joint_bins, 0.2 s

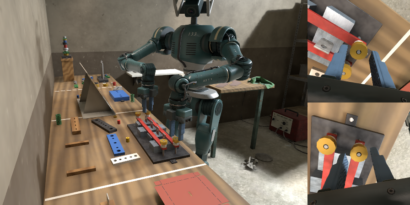R joints 67 10 -83 88 -113 92 162, 423 22 944, 0 0 -100, -100 -7 0, 38. L joints 69 43 -75 67 76 -84 -162, 558 330 943, 0 -1 -100, 8 100 -1, 38. Torso joints 497. Base. Camera 1218 864 1344, -67 -68 -30, -71 70 1

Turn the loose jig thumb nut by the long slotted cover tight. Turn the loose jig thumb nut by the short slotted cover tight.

137 131 135 138 138 139 127 89 138 132 131 133 132 115 135 87 128 128 128 128
